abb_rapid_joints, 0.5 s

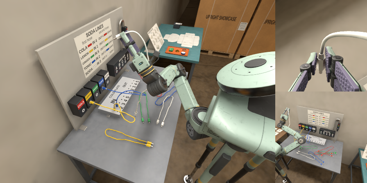R joints 45 113 -45 127 -2 -84 -69, 611 120 687, 67 -2 74, 45 -78 -43, 16. Torso joints 618. Base. Camera 247 582 915, 41 -62 -66, -84 -54 -1
MoveAbsJ [45.4,112.5,-45.5,127.0,-2.0,-84.2,-68.8], vmax, fine, tool0;
g_MoveTo 16.3;
Set_torso [618.2];
Set_base [0.0,0.0,0.0];

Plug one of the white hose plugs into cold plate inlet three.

MoveAbsJ [45.4,112.5,-45.4,127.0,-1.9,-84.1,-68.9], vmax, fine, tool0;
g_MoveTo 0.4;
